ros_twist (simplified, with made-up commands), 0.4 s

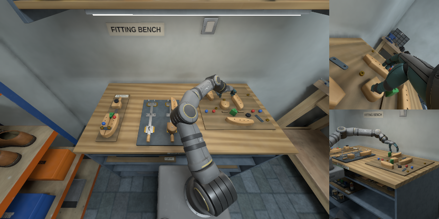R 591 -255 102, 17 -28 -95, 5 -96 29, 59, tips 13 3 105, 18 75 106, 4 76 106. Base. Head 0 49. Camera 18 159 622, 65 0 -76, 0 -100 0

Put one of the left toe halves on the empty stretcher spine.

twist: {linear: {x: 0.024, y: -0.224, z: -0.026}, angular: {x: -0.09, y: -0.03, z: 0.04}}
gripper: {position: 0.059}
thumb: {thumb_x: 0.000, thumb_y: 0.000, thumb_z: 0.000}
index: {index_x: 0.000, index_y: 0.000, index_z: 0.000}
middle: {middle_x: 0.000, middle_y: 0.000, middle_z: 0.000}
cmd_vel: {linear: {x: 0.000, y: 0.000}, angular: {z: 0.000}}
head: {pan: 0.00, tilt: 0.00}
